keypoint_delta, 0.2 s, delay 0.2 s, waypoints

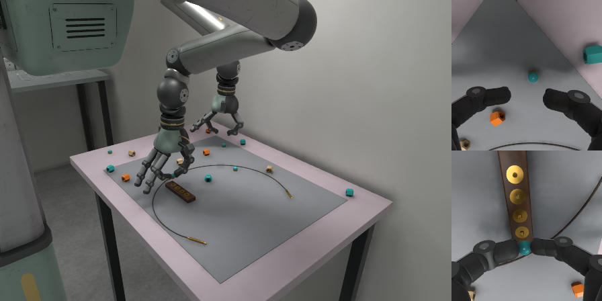R -137 450 768, -6 100 -5, -75 -7 -66, 9, tips 0 -16 128, 23 88 140, 0 11 130, -23 88 140. L -4 441 1057, -7 100 1, 99 7 -15, 29, tips 0 25 129, 23 -103 129, 0 -22 130, -23 -102 129. Base. Camera 487, 1 43 90, 100 -2 0

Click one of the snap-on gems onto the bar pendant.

R500520502493499494507501506t500502499i500500500m500496498r500500500 L501500501494500501502500499t500499499i500500500m500500500r500500500 B500500500
